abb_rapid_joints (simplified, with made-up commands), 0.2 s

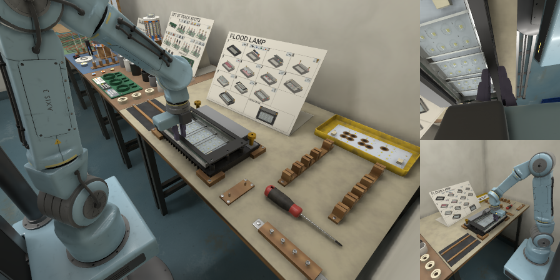R joints -31 5 -25 130 -11 53 80, 387 40 76, 0 -1 -100, -100 0 0, 13. Torso joints 337. Base. Camera 99 -479 499, 48 63 -61, 78 -63 -3
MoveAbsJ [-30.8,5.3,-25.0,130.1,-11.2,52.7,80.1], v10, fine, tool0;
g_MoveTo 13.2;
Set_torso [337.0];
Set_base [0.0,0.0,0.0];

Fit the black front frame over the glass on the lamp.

MoveAbsJ [-30.8,5.4,-25.0,130.1,-11.1,52.5,80.1], v10, fine, tool0;
g_MoveTo 0.0;
Set_base [0.0,-0.1,0.0];
